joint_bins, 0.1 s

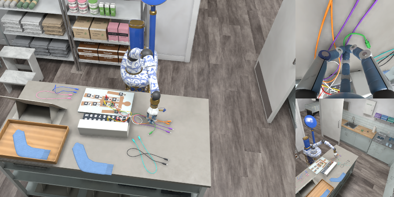R joints -33 46 -11 83 -6 40 47, 615 222 39, 28 -8 -96, 92 -27 29, 0, tips 0 -5 148, 8 4 149, -2 5 146. Torso joints 529. Base. Camera 1857 306 1796, -64 -6 -76, -11 99 1

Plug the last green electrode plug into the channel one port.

128 129 128 129 128 127 128 71 128 128 128 128 128 128 128 128 128 128 128 128 128
